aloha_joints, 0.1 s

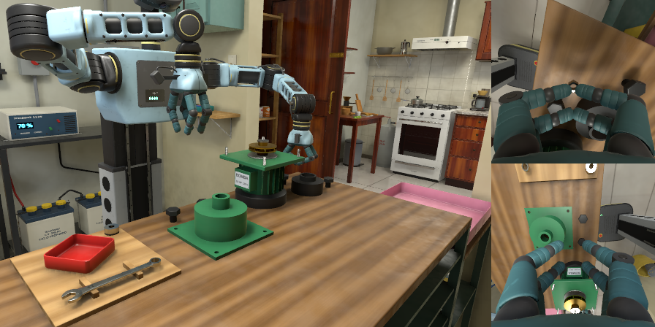R joints 113 47 -98 107 -73 94 65, 444 -172 1126, 1 0 -100, -100 10 -1, 25, tips 19 -21 131, 19 21 131, -19 21 131, -19 -21 131. L joints 93 69 -108 106 -93 75 53, 447 324 936, 0 -1 -100, 96 27 0, 3, tips 19 10 109, 19 -10 108, -19 -6 108, -19 6 108. Torso joints 752. Base. Camera 1072 -701 1253, -63 74 -25, 76 65 3
[1.622, 1.200, -1.883, 1.852, -1.624, 1.306, 0.928, 0.03, 0.019, 0.010, 0.109, 0.019, -0.010, 0.108, -0.019, -0.006, 0.108, -0.019, 0.006, 0.108, 1.973, 0.828, -1.712, 1.868, -1.273, 1.636, 1.131, 0.23, 0.019, -0.021, 0.131, 0.019, 0.021, 0.131, -0.019, 0.021, 0.131, -0.019, -0.021, 0.131, 0.752, 0.000, 0.000, 0.000]

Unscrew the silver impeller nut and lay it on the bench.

[1.563, 1.198, -1.970, 1.776, -1.663, 1.175, 0.783, 0.00, 0.019, 0.007, 0.107, 0.019, -0.006, 0.106, -0.019, -0.002, 0.105, -0.019, 0.003, 0.106, 1.971, 0.828, -1.714, 1.868, -1.276, 1.634, 1.130, 0.23, 0.019, -0.021, 0.131, 0.019, 0.021, 0.132, -0.019, 0.022, 0.131, -0.019, -0.021, 0.131, 0.753, 0.000, 0.000, 0.000]
